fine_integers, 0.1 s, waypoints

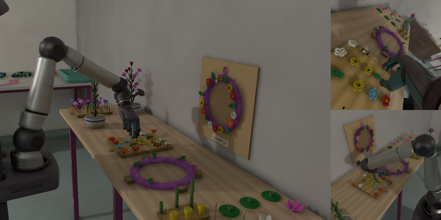R 487 -11 74, 0 -1 -100, -1 -100 1, 28, tips 15 25 124, 24 68 125, 6 69 125, -10 40 66, -22 39 60. Base. Camera -92 -1206 557, 51 82 -26, 85 -52 3
48657,-1063,7363,31363,-205,-26,2822,1528,2512,12405,2381,6802,12519,585,6867,12529,-1027,3993,6574,-2170,3869,5982,0,0,0

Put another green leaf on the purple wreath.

48794,-377,7174,31379,-359,-9,2819,1540,2591,12432,2377,6798,12517,580,6932,12539,-1034,3990,6562,-2142,3865,5991,-63,39,1
